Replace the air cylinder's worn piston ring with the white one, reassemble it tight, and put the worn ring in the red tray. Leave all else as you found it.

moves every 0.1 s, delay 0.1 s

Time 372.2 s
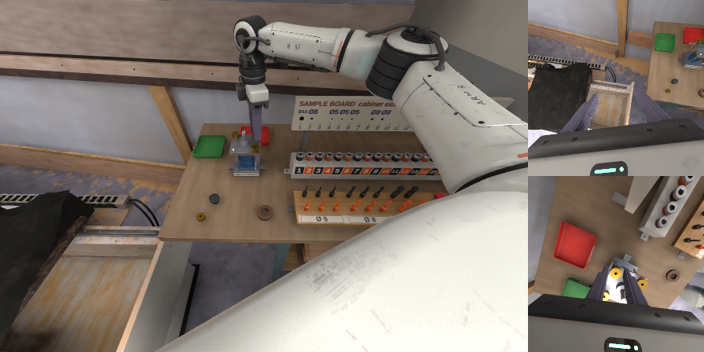C550 R493591368500600500547500412034e557526329 L389542279485587548595500530085e374524189 E474550

R500500500500445500500
R500500500500445500500
R500500500500444500500
R500500500500445500500
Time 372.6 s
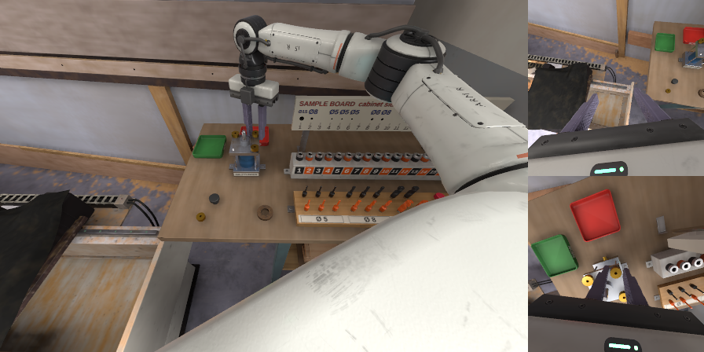C550 R493591368500600500597500476034e557527329 L389542279485587548595500530085e374524189 E474550

R500500500500445500500
R500499500500445500500
R500500500500445500500
R500500500500445500500
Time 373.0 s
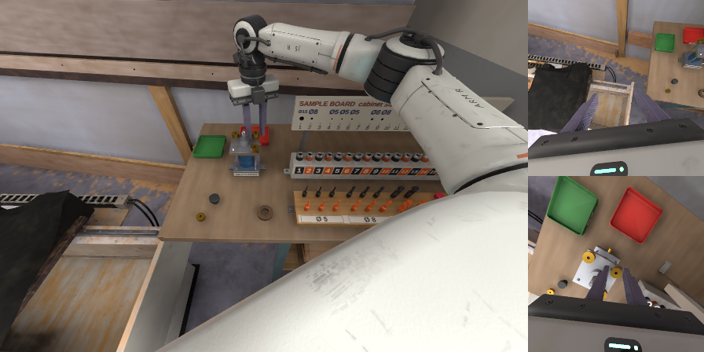C550 R493591368500600500583500556034e557527329 L389542279485587548595500530085e374524189 E474550

R500500500499445500500
R500500500499445500500
R499500500500444500500
R500500500500444500500
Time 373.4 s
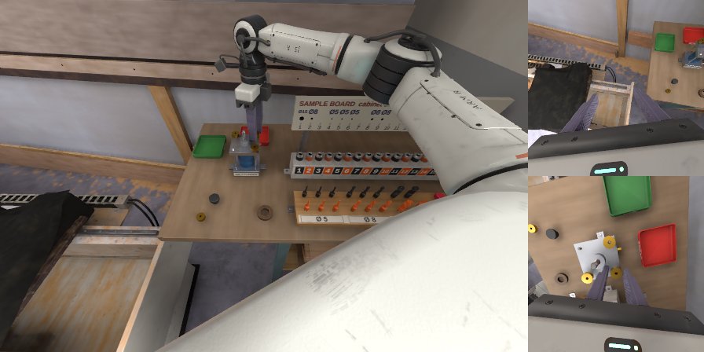C550 R493591368500600500514500599034e557528329 L389542279485587548595500530085e374524189 E474550

R500500500500445500500
R500500500500445501500
R500499500500445501500
R500499500500445500500e499497500
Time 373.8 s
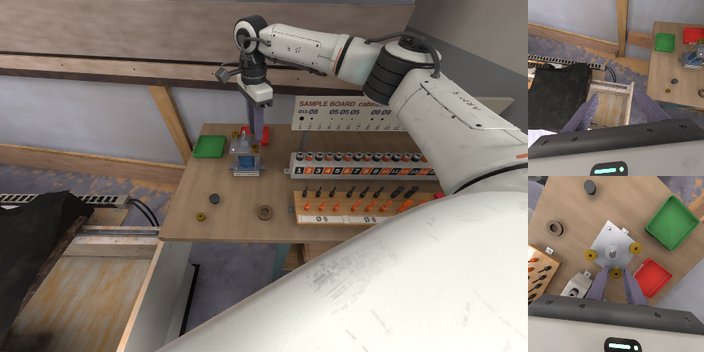C550 R493590368499600500436500577034e557529329 L389542279485587548595500530085e374524189 E474550

R500500500500445500500
R500500500500445500500
R500500500500445500500
R500500500500445500500
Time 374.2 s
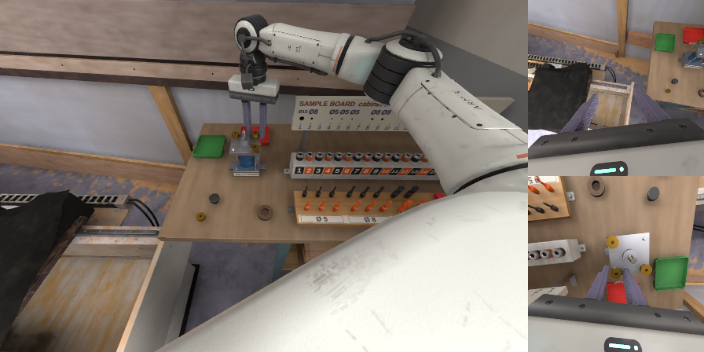C550 R493590368500600500400500505034e557528329 L389542279485587548595500530085e374524189 E474550

R500500500500445500500
R500500500501448500500
R500500500501468500500
R500500500500489500500
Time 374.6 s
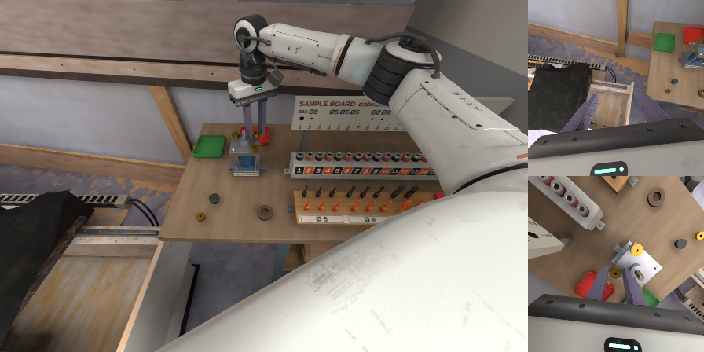C550 R493590368500600500420500440034e557529329 L389542279485587548595500530085e374524189 E474550

hold
hold
R500500500500500500466
hold
hold
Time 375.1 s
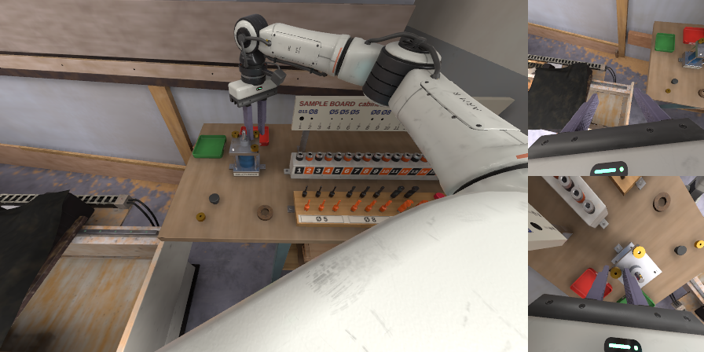C550 R493590368500600500421500439028e557529329 L389542279485587548595500530085e374524189 E474550

hold
R500500500500504500500
R500500500500523500500
R500500500500544500500
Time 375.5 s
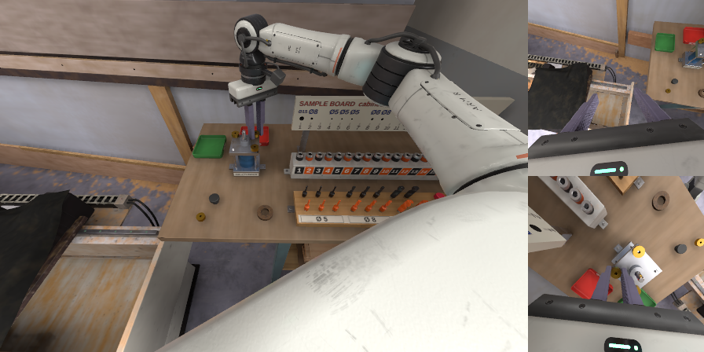C550 R493590368500600500413500451023e557529329 L389542279485587548595500530085e374524189 E474550

R500500500500554500500
R500500500500555500500
R500500500500555500500e499495500
R500501500500555500500
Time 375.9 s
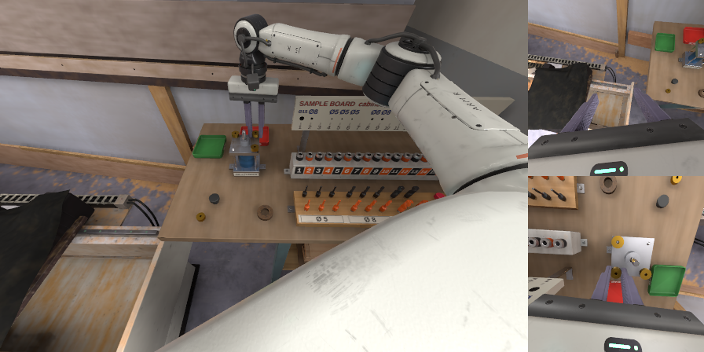C550 R493590368500600500405500530023e557528329 L389542279485587548595500530085e374524189 E474550

R500501500500555500500
R500501500500555500500
R500501500500556500500
R500501500500556500500
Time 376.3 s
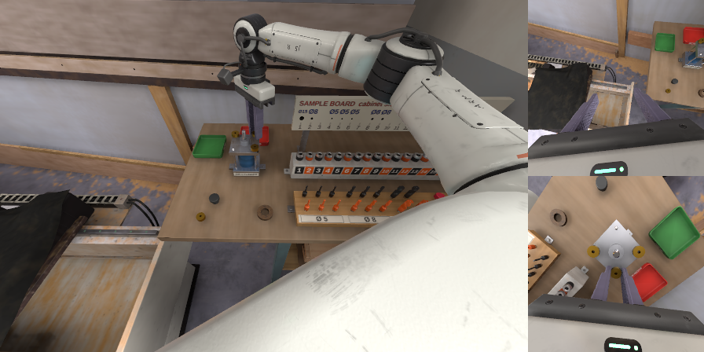C550 R493590369500600500459500591023e557527329 L389542279485587548595500530085e374524189 E474550

R500501500500555500500
R500501500500555500500
R500501500500555500500
R500501500500555500500
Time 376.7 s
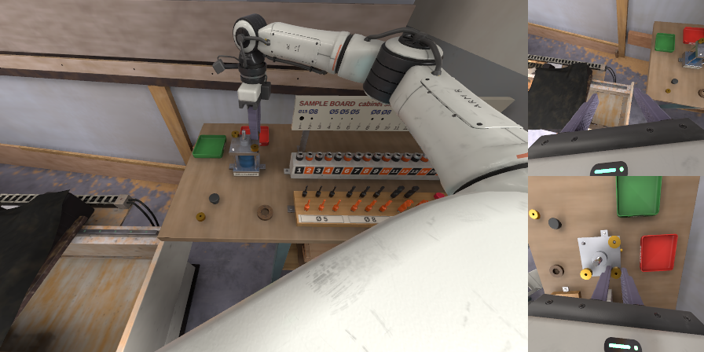C550 R493590369500600500539500592023e557527329 L389542279485587548595500530085e374524189 E474550

R500501500500555500500
R500501499500555500500
R500501499500555500500
R500501499500556500500
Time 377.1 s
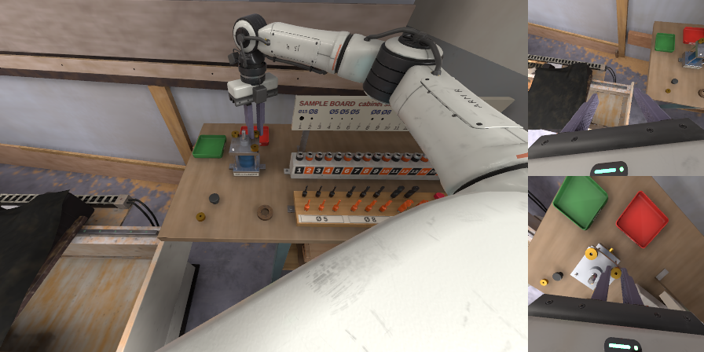C550 R493590369500600500594500533023e557527329 L389542279485587548595500530085e374524189 E474550

R500502499500556500500e502495499
R500502499500555500500
R500502499500555500500
R500502499500555500500
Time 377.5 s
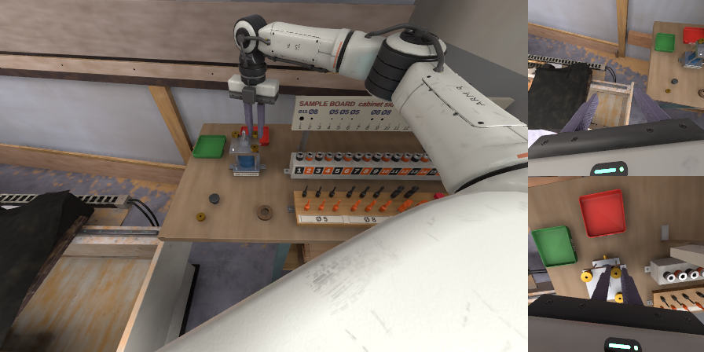C550 R493590369500600500587500451023e557526329 L389542279485587548595500530085e374524189 E474550

R500502499500555500500
R500502499500555500500
R500502499500555500500
R500502500500551500500
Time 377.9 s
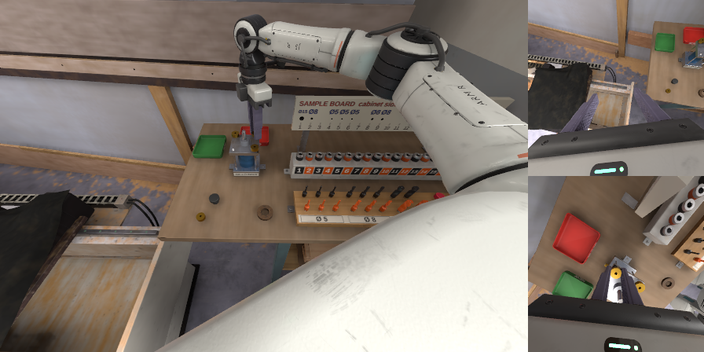C550 R493590369500600500523500403023e557525329 L389542279485587548595500530085e374524189 E474550

R499502500500532500500
R499502500500512500500
hold
hold
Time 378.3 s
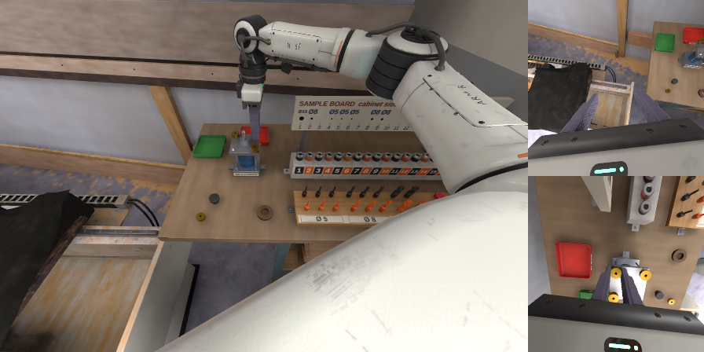C550 R493590369500600500493500400023e557525329 L389542279485587548595500530085e374524189 E474550

R500502500500499500511
hold
hold
hold
R500500500500496500500
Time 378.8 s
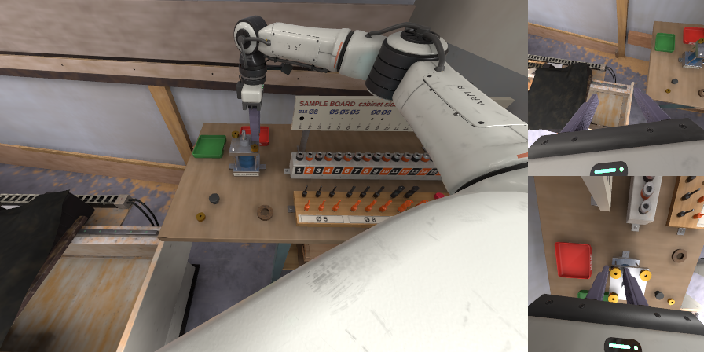C550 R493591368500600500494500400034e557525329 L389542279485587548595500530085e374524189 E474550

R500499500500477500500
R500500500500456500500
R500500500500446500500
R500500500500445500500
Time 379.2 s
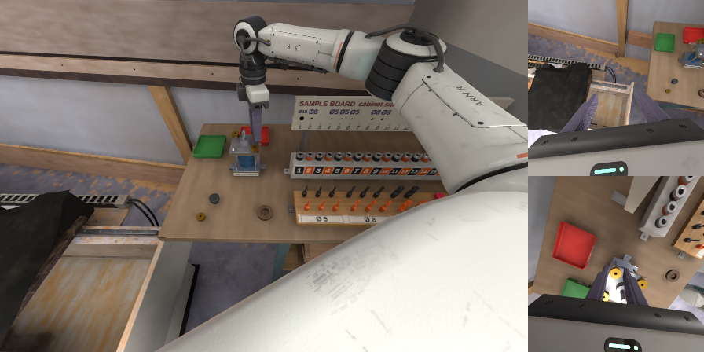C550 R493591368500600499547499412034e557526329 L389542279485587548595500530085e374524189 E474550

R499499500500445501500
R499499500500445501500
R500500501501445500500
R500500500501444500500
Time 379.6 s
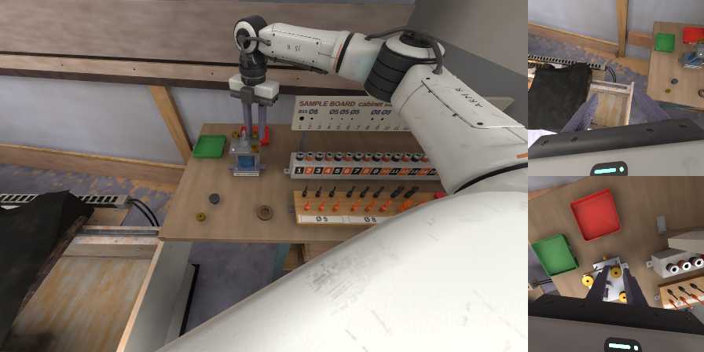C550 R493591369500600500597500476034e557527329 L389542279485587548595500530085e374524189 E474550

R500500500500444500500
R500500500500445500500
R500500500500445500500
R500500500500445500500
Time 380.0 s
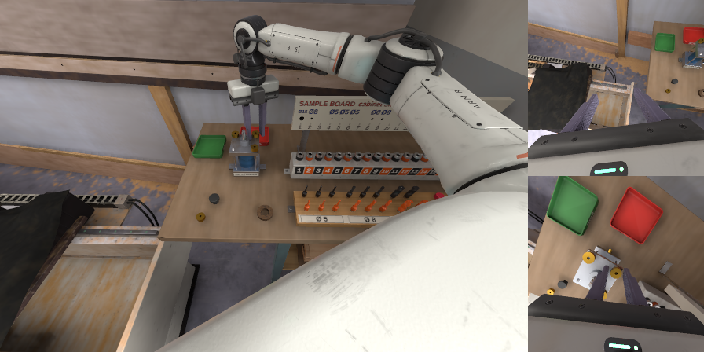C550 R493591368500600500583500556034e557528329 L389542279485587548595500530085e374524189 E474550

R500500500500445500500
R500500500500445500500
R500500500500445500500e500497500
R500500500500445500500
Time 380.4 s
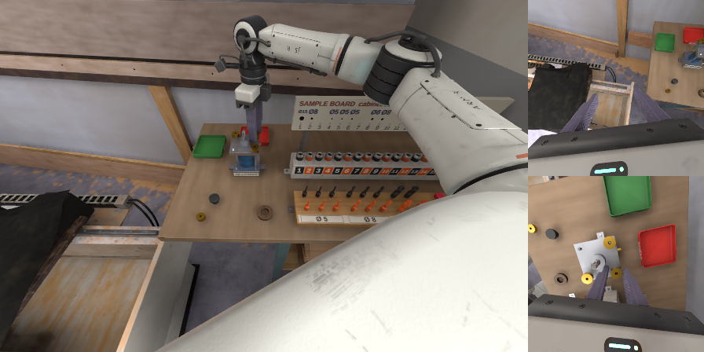C550 R493591368500600500514500599034e557528329 L389543279485587548595500530085e374524189 E474550

R500499500500445500500
R500500500500445500500
R500500500500445500500
R500500500500445500500
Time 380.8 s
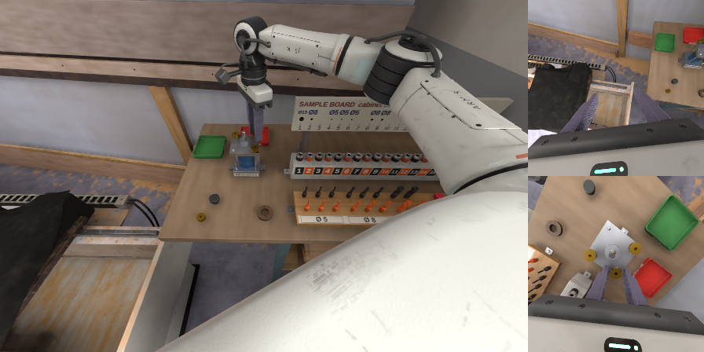C550 R493591368500600500436500577034e557528329 L389543279485587548595500530085e374525188 E474550

R500500500500445500500
R501500500500445500500
R501500500500444500500
R500500500500444500500
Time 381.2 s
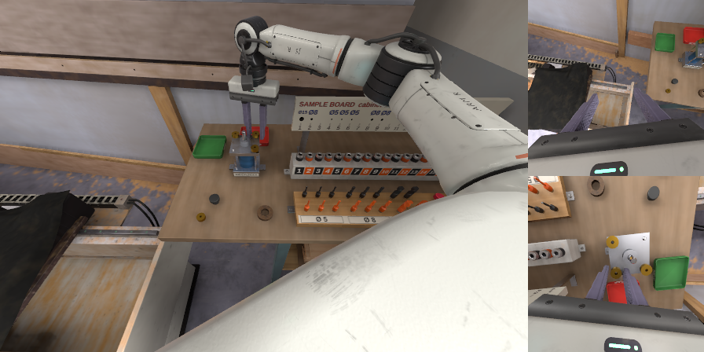C550 R493591368499600500400499504034e558529329 L389543279485587548595500530085e374525188 E474550

R499500500500445500500
R499500500500449500500
R500500500500468500500
hold
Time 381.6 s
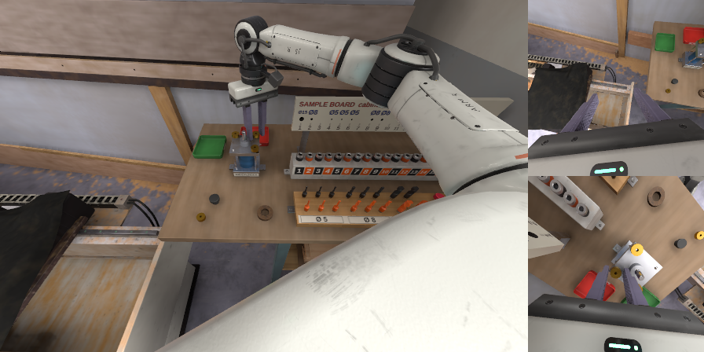C550 R493591369499600499420499440034e557529329 L389543279485587548595500530085e374525188 E474550

hold
R500500500500500500500
hold
hold
R500500500500500500466
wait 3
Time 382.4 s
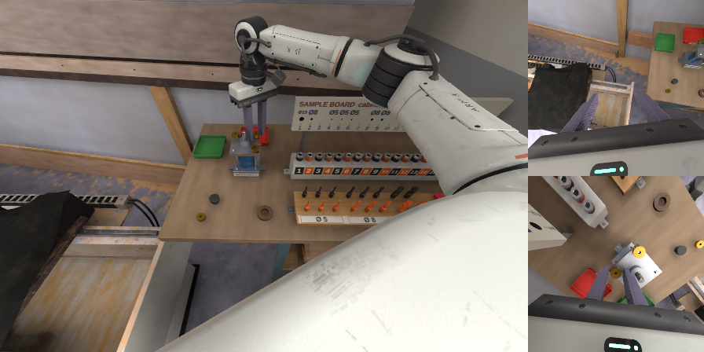C550 R493591369499600499421499439028e557529329 L389543279485587548595500530085e374525188 E474550

hold
hold
R500500500500504500500
R500500500500523500500
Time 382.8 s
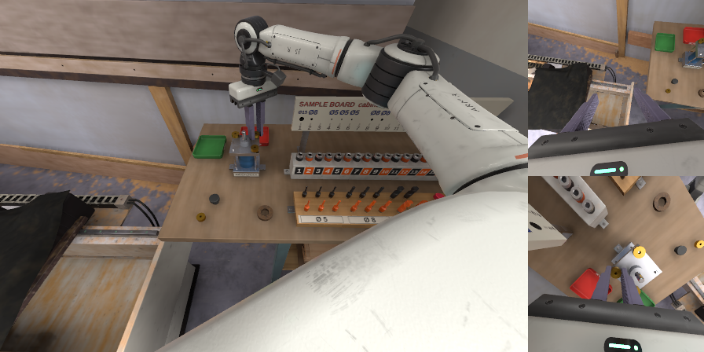C550 R493591369499600499420499440023e557529329 L389543279485587548595500530085e374525188 E474550

R500500500500544499500
R500500500500553499500
R500500500500555500500
R500500500500556500500e500496500
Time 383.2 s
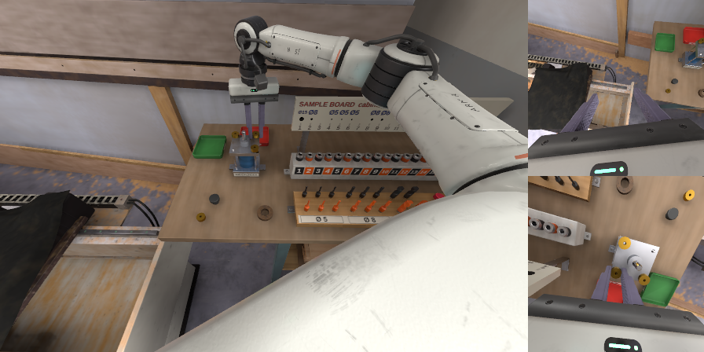C550 R493591369500600500400500510023e557529329 L389543279485587548595500530085e374525188 E474550

R500500500500555500500
R500500500500555500500
R500500500500555500500
R500501500500555500500
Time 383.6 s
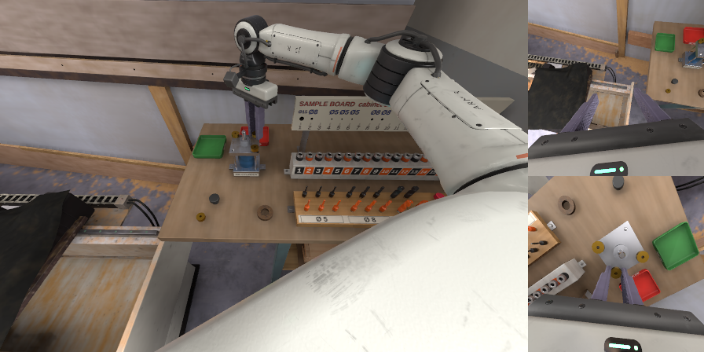C550 R493591369499600500440500580023e557528329 L389543279485587548595500530085e374524189 E474550

R500501500500555500500
R500501500500556500500
R500501500500556500500
R500501500499555500500
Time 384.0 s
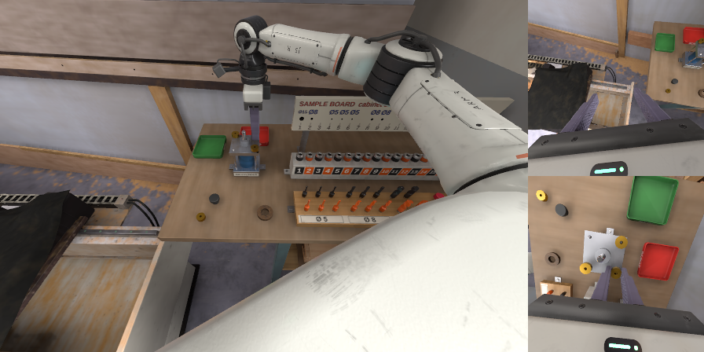C550 R493591369500600500520500598023e557528329 L389543279485587548595500530085e374524189 E474550

R500501500499555500500
R500501500500555500500
R500501499500555500500e500496500
R500501499500555500500
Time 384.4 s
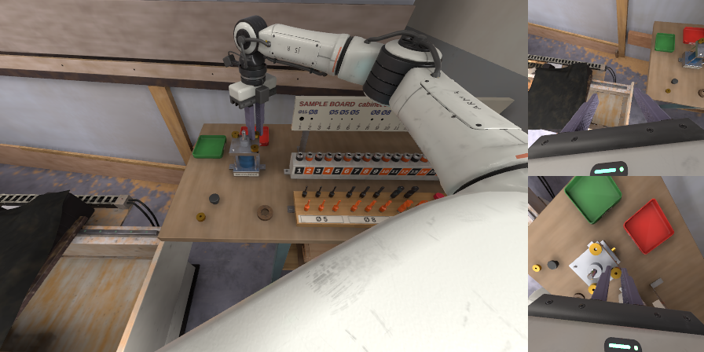C550 R493591369500600500586500551023e557527329 L389543279485587548595500530085e374524189 E474550

R500501499500555500500
R500501499500555500500
R500501499500555500500
R500501499500556500500
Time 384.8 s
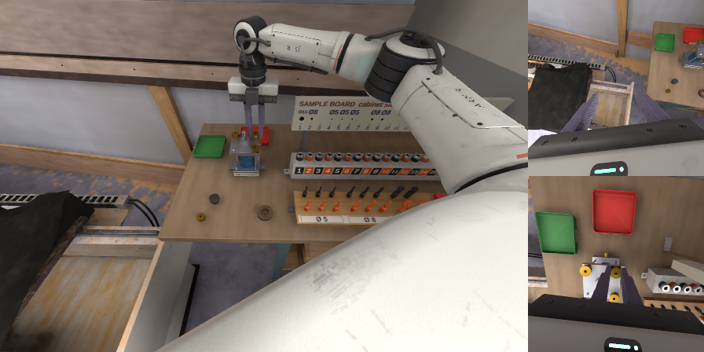C550 R493591369500600500596500471023e557527329 L389543279485587548595500530085e374524189 E474550

R500502499500556500500
R500502499500555500500
R500502499500555500500
R500502500500555500500
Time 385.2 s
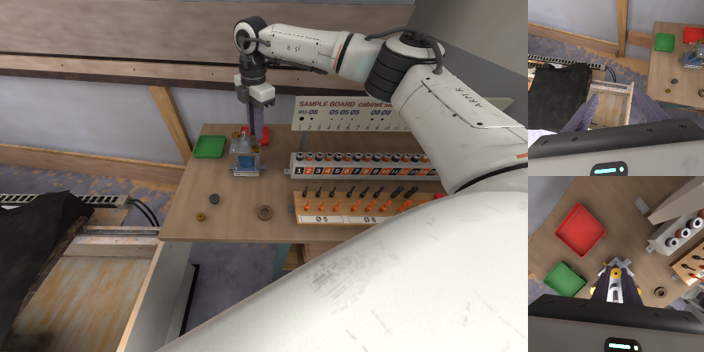C550 R493591369500600500542500409023e557527329 L389543279485587548595500530085e374524189 E474550

R500502500500551500500e501496499
R500502500500532500500
R500502500500512500500
hold
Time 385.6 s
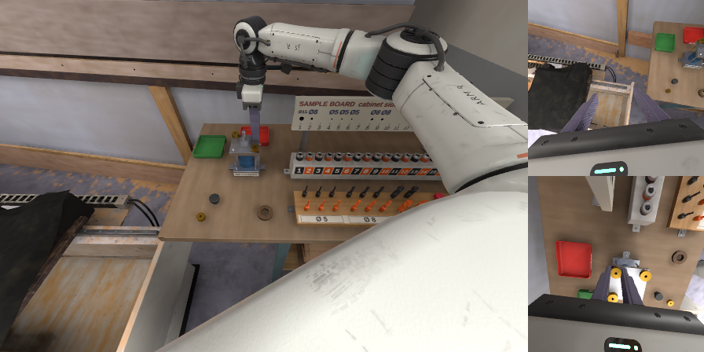C550 R493591369500600500494500400023e557525329 L389543279485587548595500530085e374524189 E474550

hold
R500502500500499500511
hold
hold
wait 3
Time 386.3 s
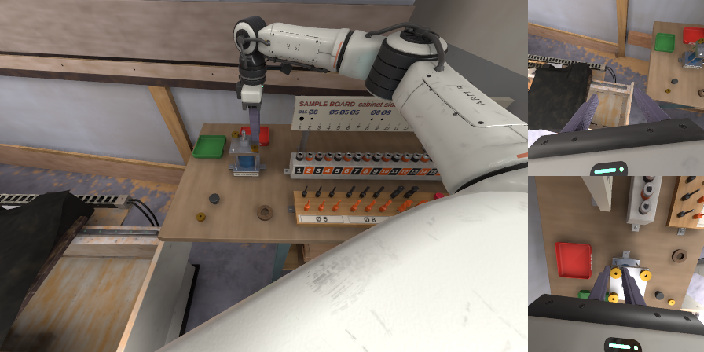C550 R493591369500600500494500400034e557526329 L389542279485587548595500530085e374524189 E474550

R500499500500496501500
R500499500500477501500
R500500500500456500500
R500500500500447500500
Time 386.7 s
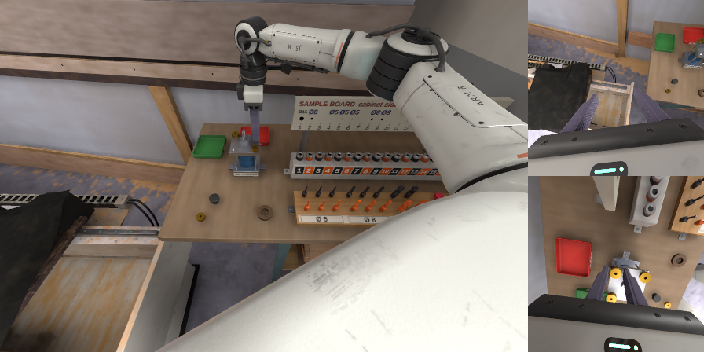C550 R493591369500600500518500402034e557526329 L389542279485587548595500530085e374524189 E474550

R499500500500445500500
R500500500500445500500
R500500500500445500500
R500500500500444500500
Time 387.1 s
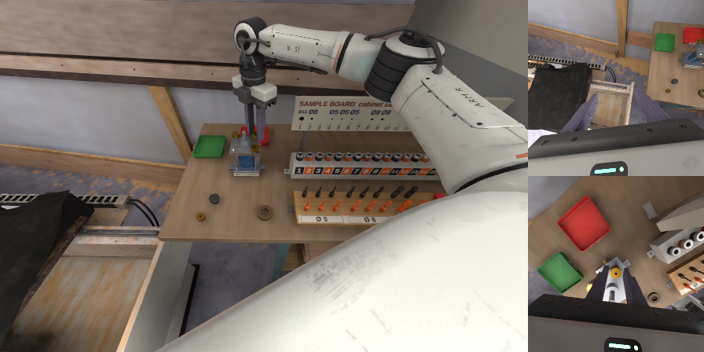C550 R493591368500600499585500447034e557527329 L389542279485587548595500530085e374524189 E474550

R500500500500444500500
R500500500500445500500
R500500500500445501500
R500500500500445501500
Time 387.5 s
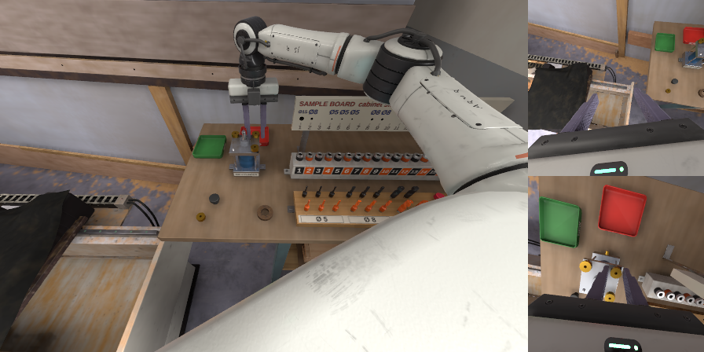C550 R493591368500600499596500528034e557528329 L389542279485587548595500530085e374524189 E474550

R500499500500445500500
R500499500500445500500
R500500500500445500500
R500500500500445500500
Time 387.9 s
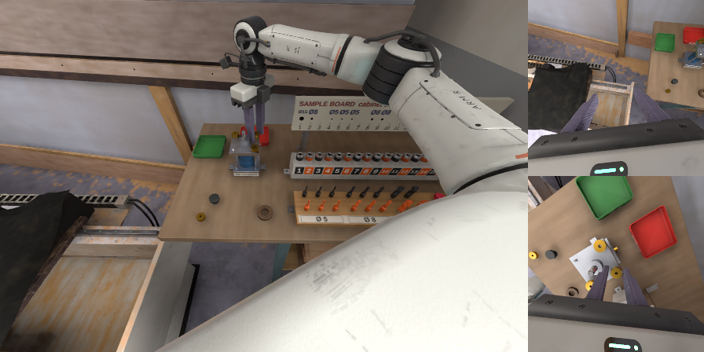C550 R493591369500600500544500590034e557528329 L389543279485587548595500530085e374524189 E474550

R500500500500445500500
R500500500500445500500
R500500500500445500500e502497499
R500500500500445501500
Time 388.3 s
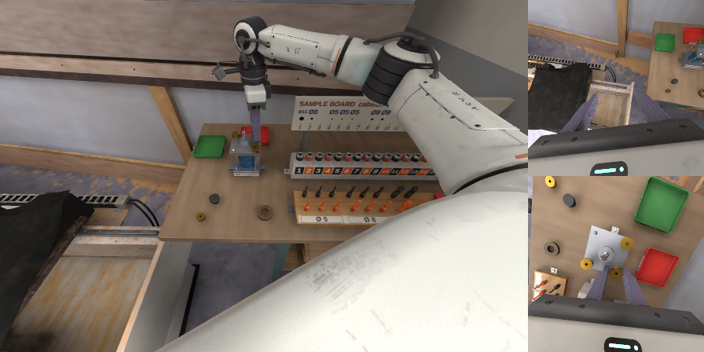C550 R493591368500600500463500593034e557528329 L389542279485587548595500530085e374524189 E474550

R500499500500445500500
R500500500500445500500
R500500500500444500500
R500500500500444500500
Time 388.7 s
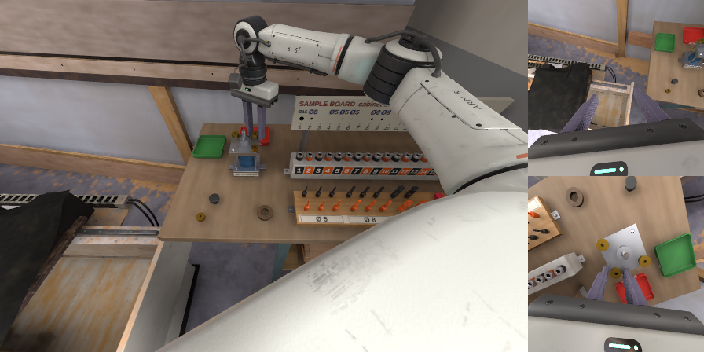C550 R493591368500600500406500535034e557528329 L389542279485587548595500530085e374524189 E474550

R500500500500445500500
R500500500500445500500
R500500500500449500500
R500500500500468500500
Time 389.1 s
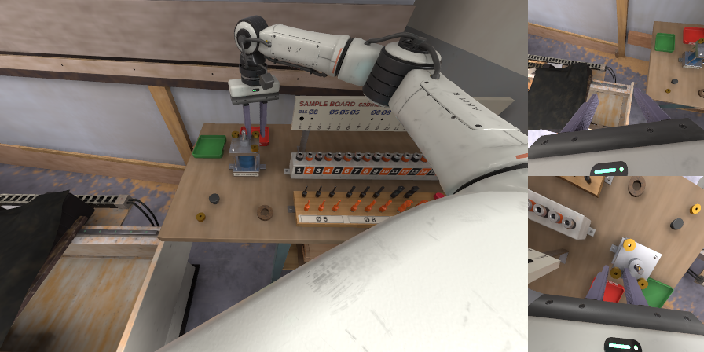C550 R493591368500600500411499455034e557529329 L389542279485587548595500530085e374524189 E474550

hold
hold
R500500500500500500500
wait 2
R500500500500500500466
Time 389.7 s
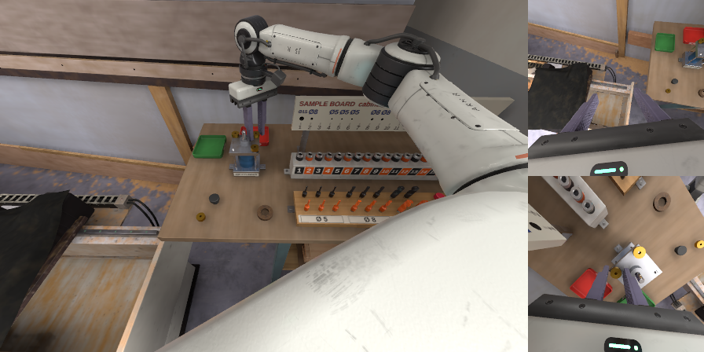C550 R493591368500600500421499439034e557529329 L389542279485587548595500530085e374524189 E474550

hold
hold
hold
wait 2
R500500500500504500500
